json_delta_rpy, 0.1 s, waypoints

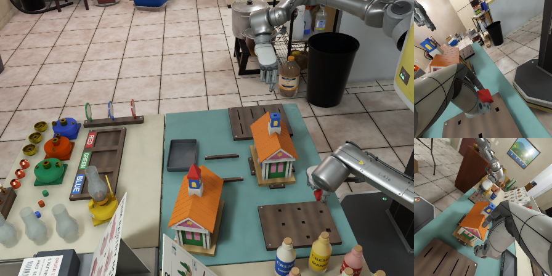R 569 -173 266, 0 0 -100, -2 100 0, 32, tips 13 17 134, 16 84 135, 7 47 80, -11 43 71. L 468 233 87, -12 0 -99, 0 100 0, 16, tips 15 -28 134, 16 -73 135, 7 -47 71, -11 -45 62. Base. Camera 842 1015 1008, -2 -77 -64, -100 6 -5

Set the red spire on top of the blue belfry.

{"right": {"position": {"x": 0.4, "y": -0.4, "z": -0.3}, "rotation": {"roll": 0.1, "pitch": 0.0, "yaw": -0.3}, "grip": 0.32, "thumb": {"thumb_x": 0.2, "thumb_y": 0.0, "thumb_z": 0.0}, "index": {"index_x": 0.0, "index_y": -0.2, "index_z": 0.0}, "middle": {"middle_x": 0.0, "middle_y": 0.0, "middle_z": 0.1}, "ring": {"ring_x": 0.0, "ring_y": 0.1, "ring_z": -0.4}}, "left": {"position": {"x": 28.4, "y": -59.0, "z": 71.9}, "rotation": {"roll": -0.1, "pitch": 0.2, "yaw": 0.0}, "grip": 0.02, "thumb": {"thumb_x": 0.8, "thumb_y": -12.8, "thumb_z": -3.4}, "index": {"index_x": 1.1, "index_y": 11.4, "index_z": -2.6}, "middle": {"middle_x": 0.0, "middle_y": -0.5, "middle_z": -2.0}, "ring": {"ring_x": 0.0, "ring_y": -1.5, "ring_z": -2.0}}, "base": {"forward": -0.1, "left": -0.9, "turn_left": 0.0}}
